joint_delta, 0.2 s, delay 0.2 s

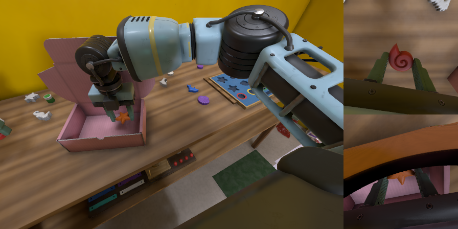R joints 135 8 -103 76 -76 81 -96, 564 -6 51, 0 0 -100, -32 -95 0, 50. L joints 136 43 -103 74 100 -88 22, 622 330 81, 1 -1 -100, -13 -99 0, 44. Torso joints 306. Base. Head -24 48. Camera 217 -32 405, 61 -27 -74, -41 -91 0

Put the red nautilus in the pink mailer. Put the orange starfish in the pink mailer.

R470499486501475472503513 L520479520489509462466495 B500500500
